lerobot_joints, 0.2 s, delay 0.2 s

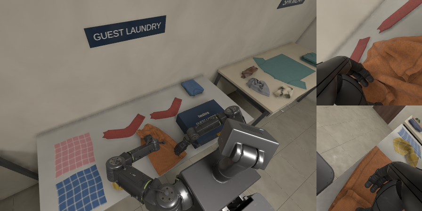R joints 70 49 -116 119 71 -32 -27, 311 -96 53, 1 -7 -100, -14 99 -7, 37, tips 13 15 104, 18 64 105, 3 64 105, -11 64 102, -23 66 92. L joints 66 33 -107 104 18 -64 94, 495 73 58, 5 -1 -100, -99 9 -5, 37, tips 12 -15 104, 18 -64 105, 3 -64 105, -11 -65 102, -23 -66 92. Torso joints 810. Base. Camera 49 302 1116, 54 -34 -77, -48 -88 5
{"right_j1.pos": 69.9, "right_j2.pos": 49.0, "right_j3.pos": -115.7, "right_j4.pos": 119.2, "right_j5.pos": 71.3, "right_j6.pos": -32.4, "right_j7.pos": -27.2, "right_grip.pos": 46, "right_thumb_x.pos": 12.8, "right_thumb_y.pos": 14.6, "right_thumb_z.pos": 104.2, "right_index_x.pos": 17.8, "right_index_y.pos": 64.0, "right_index_z.pos": 105.3, "right_middle_x.pos": 3.1, "right_middle_y.pos": 63.9, "right_middle_z.pos": 105.4, "right_ring_x.pos": -10.9, "right_ring_y.pos": 64.5, "right_ring_z.pos": 102.0, "right_little_x.pos": -22.9, "right_little_y.pos": 66.0, "right_little_z.pos": 92.0, "left_j1.pos": 66.5, "left_j2.pos": 32.5, "left_j3.pos": -106.9, "left_j4.pos": 104.0, "left_j5.pos": 17.6, "left_j6.pos": -63.8, "left_j7.pos": 94.0, "left_grip.pos": 46, "left_thumb_x.pos": 12.4, "left_thumb_y.pos": -14.5, "left_thumb_z.pos": 104.4, "left_index_x.pos": 17.8, "left_index_y.pos": -64.1, "left_index_z.pos": 105.4, "left_middle_x.pos": 3.5, "left_middle_y.pos": -64.2, "left_middle_z.pos": 105.2, "left_ring_x.pos": -10.7, "left_ring_y.pos": -64.7, "left_ring_z.pos": 102.3, "left_little_x.pos": -23.0, "left_little_y.pos": -66.3, "left_little_z.pos": 91.6, "t1.pos": 810.0, "forward.pos": 0.0, "left.pos": 0.0, "turn_left.pos": 0.0}

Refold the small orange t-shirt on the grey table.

{"right_j1.pos": 70.0, "right_j2.pos": 48.7, "right_j3.pos": -115.7, "right_j4.pos": 118.8, "right_j5.pos": 71.9, "right_j6.pos": -32.3, "right_j7.pos": -27.6, "right_grip.pos": 46, "right_thumb_x.pos": 12.9, "right_thumb_y.pos": 14.0, "right_thumb_z.pos": 104.1, "right_index_x.pos": 17.8, "right_index_y.pos": 64.5, "right_index_z.pos": 105.2, "right_middle_x.pos": 3.2, "right_middle_y.pos": 63.7, "right_middle_z.pos": 105.3, "right_ring_x.pos": -10.8, "right_ring_y.pos": 64.5, "right_ring_z.pos": 102.0, "right_little_x.pos": -22.9, "right_little_y.pos": 66.2, "right_little_z.pos": 92.0, "left_j1.pos": 66.5, "left_j2.pos": 32.5, "left_j3.pos": -106.8, "left_j4.pos": 103.8, "left_j5.pos": 17.6, "left_j6.pos": -63.6, "left_j7.pos": 93.9, "left_grip.pos": 46, "left_thumb_x.pos": 12.5, "left_thumb_y.pos": -14.3, "left_thumb_z.pos": 104.4, "left_index_x.pos": 17.8, "left_index_y.pos": -64.3, "left_index_z.pos": 105.4, "left_middle_x.pos": 3.5, "left_middle_y.pos": -64.4, "left_middle_z.pos": 105.2, "left_ring_x.pos": -10.7, "left_ring_y.pos": -64.7, "left_ring_z.pos": 102.3, "left_little_x.pos": -23.0, "left_little_y.pos": -66.4, "left_little_z.pos": 91.6, "t1.pos": 810.0, "forward.pos": 0.2, "left.pos": 0.0, "turn_left.pos": 0.0}
